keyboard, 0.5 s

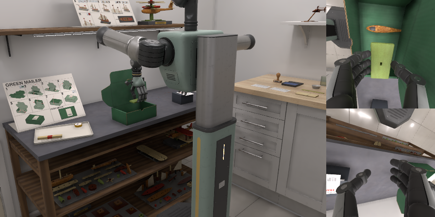R 139 486 1868, -37 93 -9, -41 -25 -88, 46, tips 0 -33 145, 23 31 147, 0 31 147, -23 31 147. L -167 502 1761, 0 100 1, -69 -1 72, 46, tips 0 33 145, 23 -30 146, 0 -30 146, -23 -30 146. Base. Camera 1423, 0 31 95, 100 1 0

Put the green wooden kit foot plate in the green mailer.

R> x1 L> d5 f28 s3 x15
